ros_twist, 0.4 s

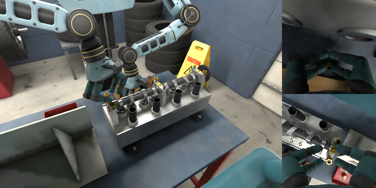R 444 -113 176, 27 12 -96, 41 -91 0, 26, tips 19 -21 109, 19 21 109, -19 21 109, -19 -21 109. L 328 37 0, 29 7 -96, 22 -98 0, 0, tips 19 6 109, 19 -7 109, -19 -13 109, -19 13 109. Base. Camera 796 -202 509, -66 35 -66, 48 88 0

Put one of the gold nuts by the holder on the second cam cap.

right_twist: {linear: {x: 0.000, y: 0.000, z: 0.000}, angular: {x: 0.00, y: 0.00, z: 0.00}}
right_gripper: {position: 0.026}
right_thumb: {thumb_x: 0.000, thumb_y: 0.000, thumb_z: 0.000}
right_index: {index_x: 0.000, index_y: 0.000, index_z: 0.000}
right_middle: {middle_x: 0.000, middle_y: 0.000, middle_z: 0.000}
right_ring: {ring_x: 0.000, ring_y: 0.000, ring_z: 0.000}
left_twist: {linear: {x: -0.001, y: -0.001, z: 0.022}, angular: {x: 0.00, y: 0.00, z: 0.00}}
left_gripper: {position: 0.000}
left_thumb: {thumb_x: 0.000, thumb_y: 0.000, thumb_z: 0.000}
left_index: {index_x: 0.000, index_y: 0.000, index_z: 0.000}
left_middle: {middle_x: 0.000, middle_y: 0.000, middle_z: 0.000}
left_ring: {ring_x: 0.000, ring_y: 0.000, ring_z: 0.000}
cmd_vel: {linear: {x: 0.000, y: 0.000}, angular: {z: 0.000}}
